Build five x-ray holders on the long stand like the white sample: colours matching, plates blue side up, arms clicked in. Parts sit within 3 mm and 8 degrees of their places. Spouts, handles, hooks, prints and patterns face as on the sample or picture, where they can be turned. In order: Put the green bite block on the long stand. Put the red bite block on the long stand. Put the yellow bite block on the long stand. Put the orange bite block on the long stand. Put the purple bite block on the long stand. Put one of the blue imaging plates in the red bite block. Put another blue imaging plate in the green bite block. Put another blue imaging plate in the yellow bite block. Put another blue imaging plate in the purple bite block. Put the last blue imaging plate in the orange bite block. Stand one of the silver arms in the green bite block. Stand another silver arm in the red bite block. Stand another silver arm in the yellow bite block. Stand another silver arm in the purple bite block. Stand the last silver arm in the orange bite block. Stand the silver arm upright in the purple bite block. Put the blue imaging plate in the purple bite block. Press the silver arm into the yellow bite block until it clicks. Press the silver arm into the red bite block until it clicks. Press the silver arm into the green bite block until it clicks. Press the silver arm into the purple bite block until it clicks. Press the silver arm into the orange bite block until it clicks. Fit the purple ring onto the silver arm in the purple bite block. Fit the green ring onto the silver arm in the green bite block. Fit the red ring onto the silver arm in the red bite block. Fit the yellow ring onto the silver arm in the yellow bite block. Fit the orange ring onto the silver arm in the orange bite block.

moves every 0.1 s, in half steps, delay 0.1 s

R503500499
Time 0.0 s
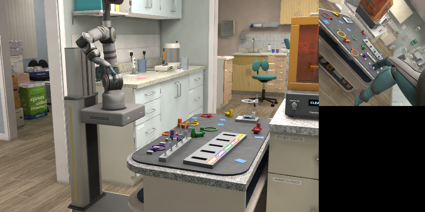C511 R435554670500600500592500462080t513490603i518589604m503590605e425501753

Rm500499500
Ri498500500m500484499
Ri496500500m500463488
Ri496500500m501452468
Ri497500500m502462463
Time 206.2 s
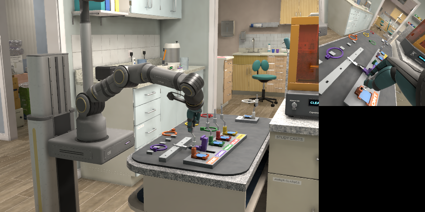C511 R529589574482598509548500588003t513527605i513549605m506537555e467542595

hold
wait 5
R499500502
hold
hold
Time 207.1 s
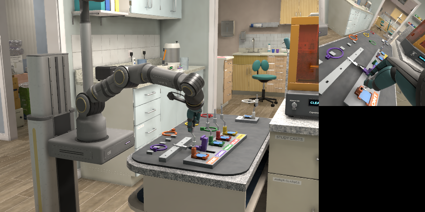C511 R529589574482598510548500588003t513527605i513549605m506537555e467542595

hold
R496500501499500496500
R494502505498502493500
R492506504498502493500
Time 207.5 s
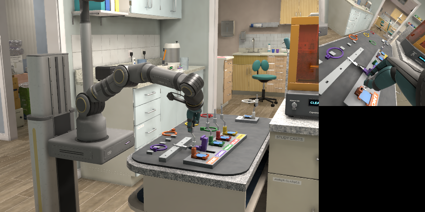C511 R528589575483598509548500588003t513527605i513549605m506537555e467541596

R494512505497500495500
R497518501499500497500
R500518500t500505499m500500501
hold
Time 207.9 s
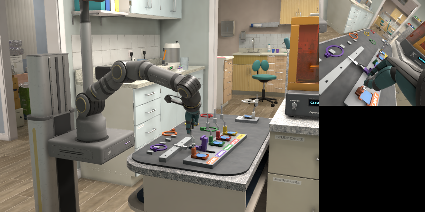C511 R528592575486599508548500588003t513527605i513549605m506537555e465537597

hold
hold
R498506499
R500514500
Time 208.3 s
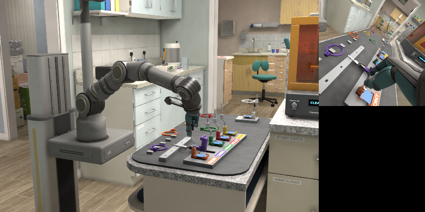C511 R528593575486599508548500587003t512527605i513549605m506537556e465538597

hold
R500506500
hold
hold
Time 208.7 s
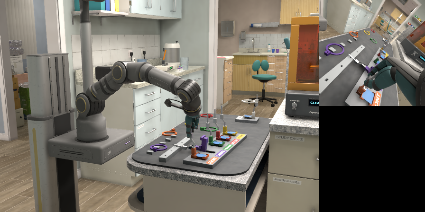C511 R528595575486599508548500588003t512527605i513549605m506537556e466538597

hold
Rt500503499i500498499
Rt500499500i500499500
Ri500501500
Rt500498500i500502500
Rt500498500i500502500
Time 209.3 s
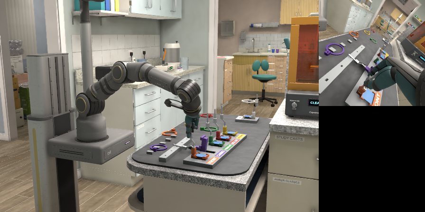C511 R528595575486599508548500588006t512525605i513550605m506537556e465538597

Rt500497500i499503500
Rt500494500i499508500m500500502
Rt500496500m500499503
Rm500499504
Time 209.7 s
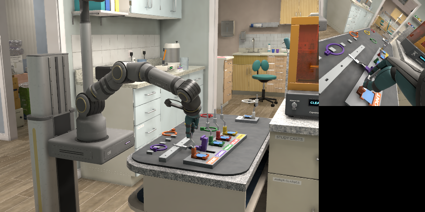C511 R528595575486599508548500588013t512521605i512556605m506537558e465538597

Ri500502500
hold
Rm500500502
R501490498
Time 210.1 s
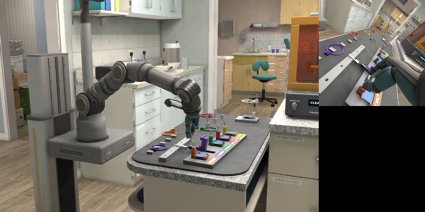C511 R528595575486599508548500588014t512520605i513558605m506536561e465538597

R503474497
R505458497
R505448497
R503438497
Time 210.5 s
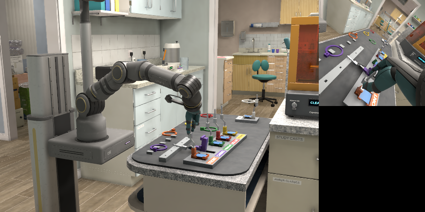C511 R529590575486599508548500588015t512520605i513558605m506536562e466538597

R501424496
R501424498
R500434500
R500456500
